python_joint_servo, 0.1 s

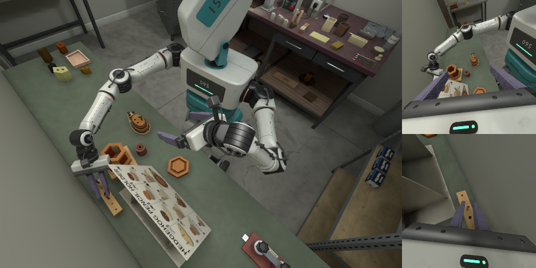R joints 91 17 -98 39 -64 55 -35, 733 -101 946, 37 44 -82, 77 -64 0, 25. L joints 89 33 -36 83 120 -101 143, 435 78 1266, -11 -79 -60, -97 21 -10, 128. Torso joints 352. Base. Camera 717 319 1789, -48 -26 -84, -56 82 7
right.servo_j([1.587, 0.288, -1.719, 0.683, -1.115, 0.961, -0.605])
right.gripper.move(0.025)
left.servo_j([1.548, 0.574, -0.632, 1.454, 2.096, -1.755, 2.501])
left.gripper.move(0.128)
torso.move(0.352)
base.move(0.000, 0.000, 0.000)

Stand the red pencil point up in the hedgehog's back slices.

right.servo_j([1.556, 0.285, -1.717, 0.676, -1.120, 0.936, -0.618])
